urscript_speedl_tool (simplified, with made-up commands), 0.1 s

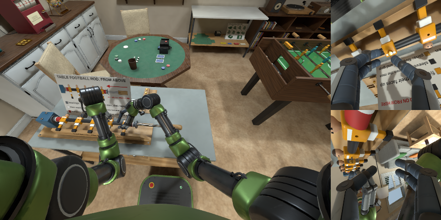R -254 596 321, -66 56 -51, 53 -15 -84, 37, tips 0 -27 146, 12 27 146, -12 27 146. L -353 605 366, 7 100 -4, -82 8 57, 20, tips 0 19 145, 12 -18 146, -12 -18 146. Base. Camera 1543, 0 82 57, 100 0 0

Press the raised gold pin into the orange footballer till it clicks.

right: speedl(in_tool([0.000, 0.000, 0.000, 0.00, 0.00, 0.00]), a=5)
right: rq_move(181)
right: set_thumb([0.000, 0.000, 0.000])
right: set_index([0.000, 0.000, 0.000])
right: set_middle([0.000, 0.000, 0.000])
left: speedl(in_tool([-0.001, 0.000, 0.003, 0.00, 0.00, 0.00]), a=5)
left: rq_move(214)
left: set_thumb([0.000, 0.000, 0.000])
left: set_index([0.000, 0.000, 0.000])
left: set_middle([0.000, 0.000, 0.000])
set_base([0.000, 0.000, 0.00])
